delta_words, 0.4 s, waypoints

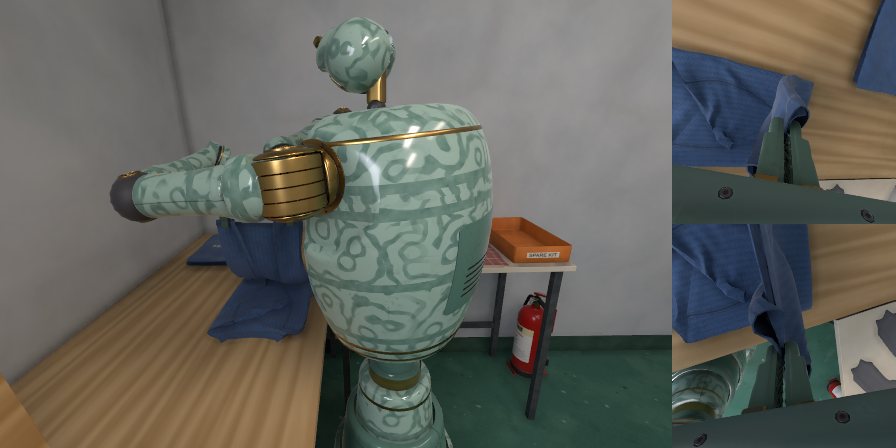R -147 278 904, 1 96 28, 3 -28 96, 5. L -346 280 918, -10 96 28, 3 -28 96, 3. Base. Camera 1357, -1 31 95, 100 4 0

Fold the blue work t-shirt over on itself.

R away 1 tipaway 0 open 2 L away 1 close 3 B473535500
